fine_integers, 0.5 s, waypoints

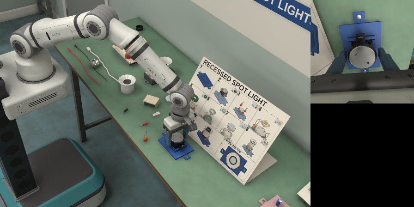R 344 -610 40, -1 0 -100, -100 9 1, 68. Camera -342 -1278 1086, 48 56 -67, 78 -62 4
34430,-60952,4008,21207,-23137,-99,6819

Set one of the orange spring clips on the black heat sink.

34015,-60360,9173,21800,-22569,-73,3319
